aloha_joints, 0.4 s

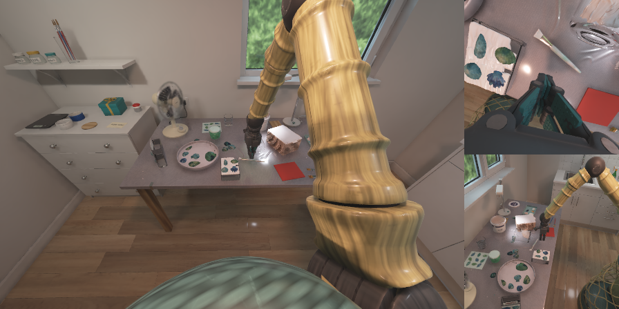R joints 135 14 -11 105 -3 -28 -2, 710 -415 873, 1 1 -100, -22 -98 -1, 0. Torso joints 633. Base. Head -24 42. Camera 127 -35 1489, 68 -30 -67, -41 -91 0
[2.350, 0.241, -0.184, 1.825, -0.053, -0.492, -0.035, 0.00, 0.633, 0.000, 0.000, 0.000, -0.418, 0.732]

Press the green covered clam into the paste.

[2.392, 0.378, -0.300, 1.860, -0.121, -0.458, -0.140, 0.00, 0.633, 0.000, 0.000, 0.000, -0.418, 0.732]
